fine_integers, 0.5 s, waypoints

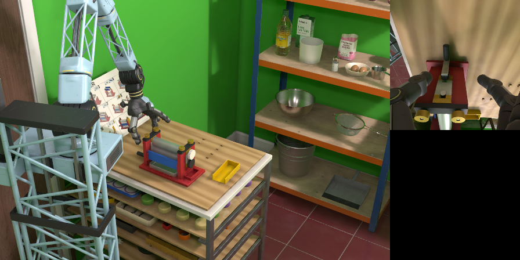R 519 -74 133, -7 -21 -97, 95 -33 0, 88, tips 0 -56 176, 30 125 157, 0 55 178, -30 124 157. Base. Camera -1364 -823 1347, 83 23 -51, 27 -96 0
51941,-7445,13258,24386,17375,-2778,8773,0,-5639,17584,3034,12508,15655,0,5465,17846,-3034,12407,15708,0,0,0

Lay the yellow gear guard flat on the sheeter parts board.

52156,-7065,14248,24333,17367,-2821,8857,0,-5676,17575,3034,12457,15700,0,5540,17846,-3034,12354,15748,-2,0,-6
